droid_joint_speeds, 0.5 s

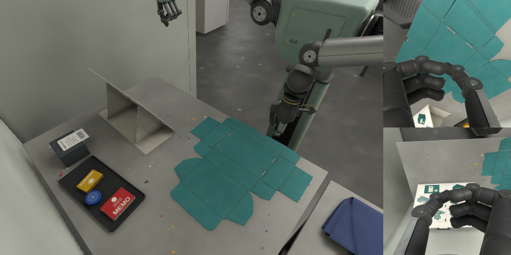R joints -6 142 2 91 -81 51 9, 427 -519 1233, 0 0 -100, 0 100 0, 0, tips 0 0 145, 23 11 108, 0 12 109, -23 11 108. L joints 112 26 -111 116 -68 12 30, 459 80 972, 2 -6 -100, 85 52 -2, 0, tips 0 0 145, 23 -11 108, 0 -11 108, -23 -11 108. Torso joints 736. Base. Camera 1096 234 1583, -52 -48 -71, -66 75 -3

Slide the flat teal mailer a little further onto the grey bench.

[0.00, 0.00, 0.00, 0.00, 0.00, 0.00, 0.00, 1.00, 0.000, 0.000, 0.000, 0.000, 0.000, 0.000, 0.000, 0.000, 0.000, 0.000, 0.000, 0.000, -0.32, 0.28, -0.07, 0.16, 0.12, -0.50, 1.25, 1.00, 0.000, 0.000, 0.000, 0.000, 0.000, 0.000, 0.000, 0.000, 0.000, 0.000, 0.000, 0.000, 0.000, 0.000, 0.000, 0.000]
